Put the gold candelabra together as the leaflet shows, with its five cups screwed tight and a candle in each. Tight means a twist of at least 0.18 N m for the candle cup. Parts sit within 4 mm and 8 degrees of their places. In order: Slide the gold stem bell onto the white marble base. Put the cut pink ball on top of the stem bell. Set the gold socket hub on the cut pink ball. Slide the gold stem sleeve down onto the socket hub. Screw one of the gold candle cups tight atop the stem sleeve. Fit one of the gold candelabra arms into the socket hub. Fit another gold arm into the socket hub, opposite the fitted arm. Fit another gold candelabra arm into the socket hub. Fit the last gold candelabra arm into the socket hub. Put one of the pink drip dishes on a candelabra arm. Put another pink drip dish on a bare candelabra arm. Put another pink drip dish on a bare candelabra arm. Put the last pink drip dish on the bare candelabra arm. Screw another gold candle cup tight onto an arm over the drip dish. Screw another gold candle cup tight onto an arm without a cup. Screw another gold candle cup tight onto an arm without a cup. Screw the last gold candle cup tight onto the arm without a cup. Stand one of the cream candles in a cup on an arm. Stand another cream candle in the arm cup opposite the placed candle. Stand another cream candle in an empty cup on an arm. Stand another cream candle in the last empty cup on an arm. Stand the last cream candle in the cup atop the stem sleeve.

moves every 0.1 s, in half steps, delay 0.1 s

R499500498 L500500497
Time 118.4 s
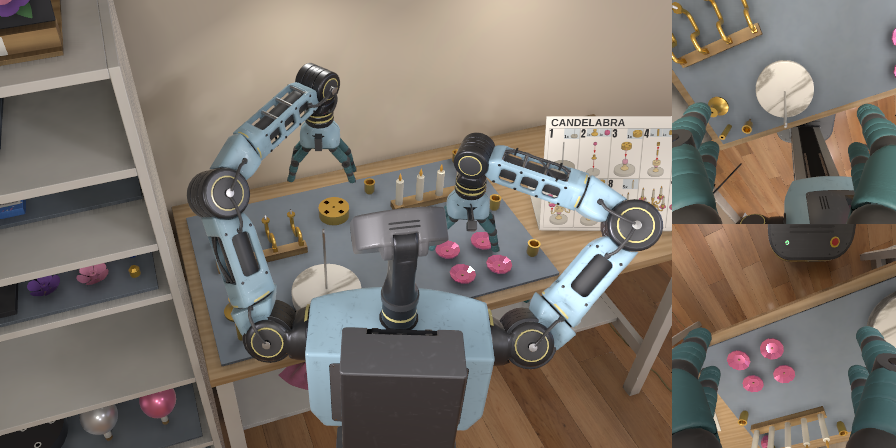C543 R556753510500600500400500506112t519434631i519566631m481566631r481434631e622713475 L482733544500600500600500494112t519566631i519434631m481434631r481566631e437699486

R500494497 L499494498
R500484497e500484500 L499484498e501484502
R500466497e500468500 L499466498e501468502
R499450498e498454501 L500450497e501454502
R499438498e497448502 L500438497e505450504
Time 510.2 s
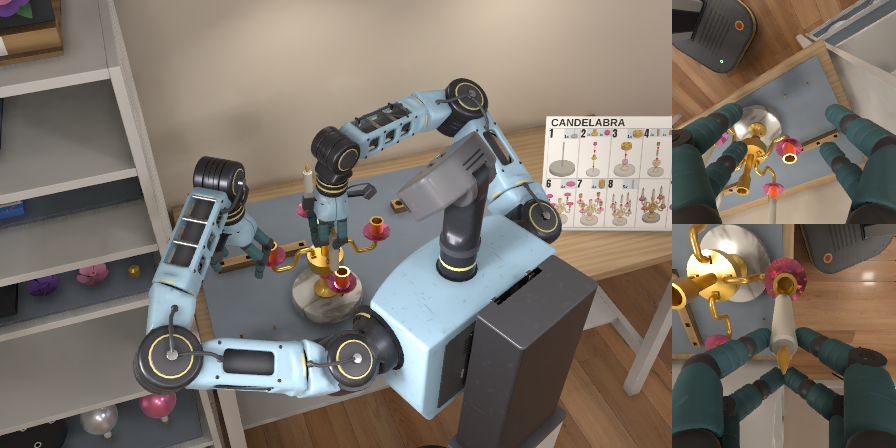C543 R484738497488599499530503405015t518484630i519515631m481506627r481494627e552692541 L445731475503599510403500524065t518540631i519459631m481460631r481540631e429705400

hold
R506500501
R510502503
R512504503
R514504502
R514504502497500500500
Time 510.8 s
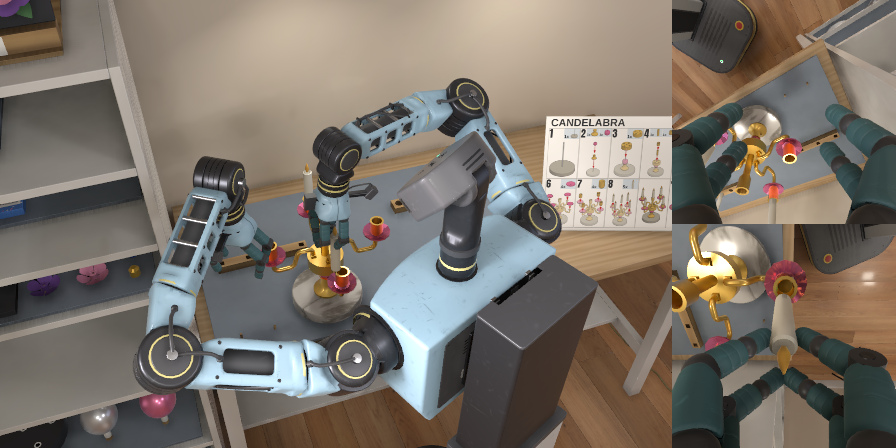C543 R485739497488599499530503405015t518484630i519515631m481506627r481494627e553693542 L445731475503599510403501524065t518540631i519459631m481460631r481540631e429705400

R516504501
R514504502
R514504502
R511506502
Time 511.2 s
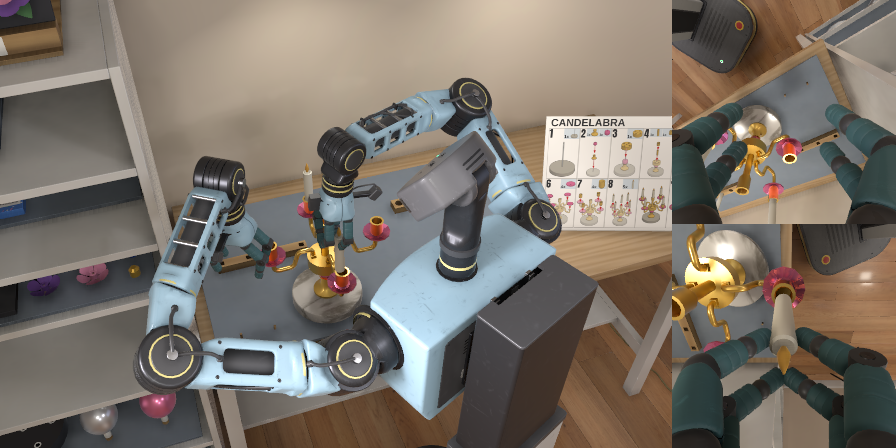C543 R487740497488599498530501405015t518484630i519515631m481506627r481494627e555693543 L445731475503599510403500524065t518540631i519459631m481460631r481540631e429705400

R508510501
R506512501
R503512500
R503510500
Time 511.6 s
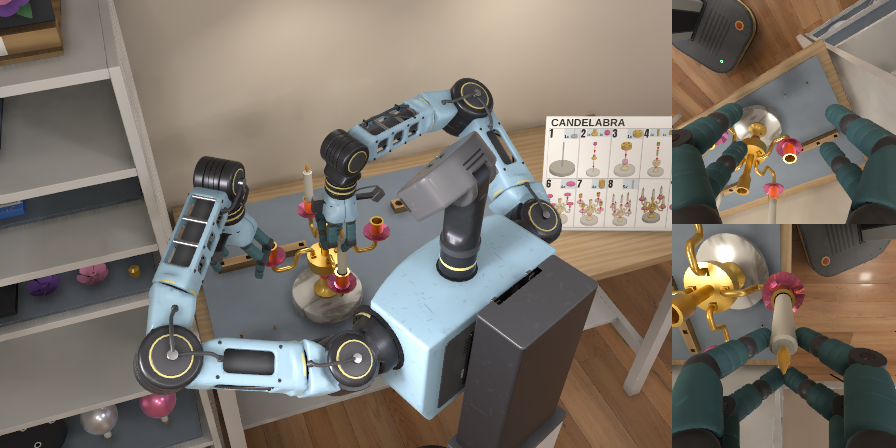C543 R488741498488599498530501405015t518484630i519515631m481506627r481494627e556694544 L445731475503599510403500524065t518540631i519459631m481460631r481540631e429705400

R503510500
R504512499
R503512500e500498500
R503512500
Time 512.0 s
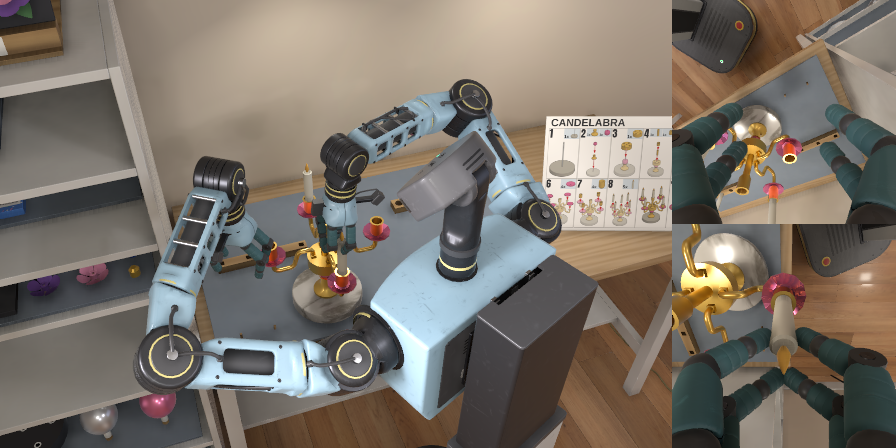C543 R488744498488599498530501405015t518484630i519515631m481506627r481494627e555695545 L445731475503599510403500524065t518540631i519459631m481460631r481540631e429705400

R503510500
R504510499
R503510500
R503508500
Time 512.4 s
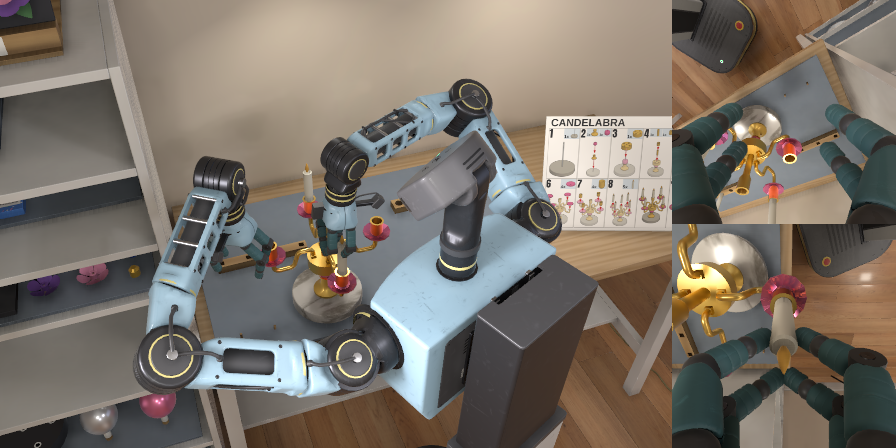C543 R488746498488599498530501405015t518484630i519515631m481506627r481494627e556695545 L445731475503599510403500524065t518540631i519459631m481460631r481540631e429705400

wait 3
Rt500506498i500490497m500496498r500504498
Rt501500500i500499500m500499500r500499500
Rt500498500i500502500m500502500r500498500
R503498500t500496500i500504500m500504500r500496500
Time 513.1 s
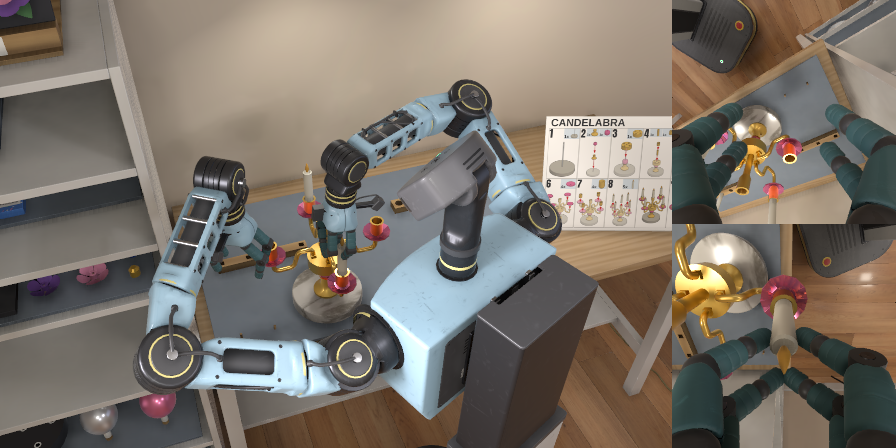C543 R488747498488599498530501405016t518484630i519516631m481506627r481493627e555695545 L445731475503599510403500524065t518540631i519459631m481460631r481540631e429705400

R503482500t500494500i500506499m500510501r500491501
R504460499t500493501i500506500m500512503r500489503
R503432498t500497501i500504500m500511503r500489503
R506416501500504500500m500508502r500492502
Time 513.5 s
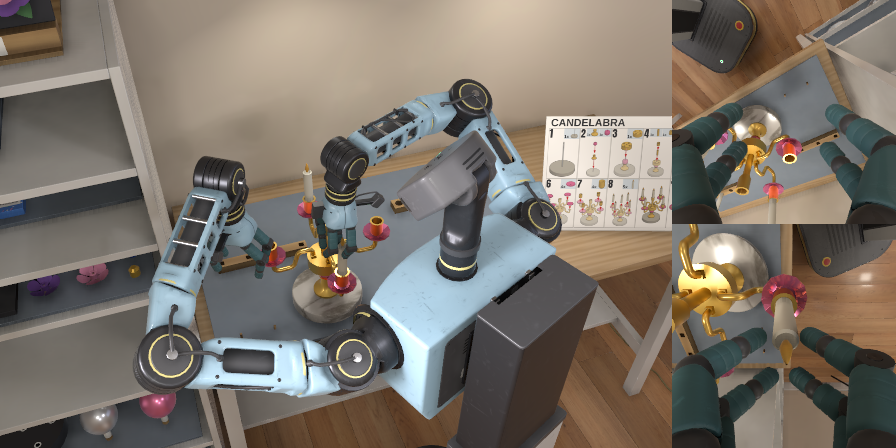C543 R488744498488599498530501405027t519478631i519521631m481514628r481486628e556695545 L445731475503599510403501524065t518540631i519459631m481460631r481540631e429705400

R516422518500508500500m500505501r500495501e522474493
R533440540500512500500r500497501e545482506
R560462575500522500500m500502501e575498526
R582478601500534500500e602512538
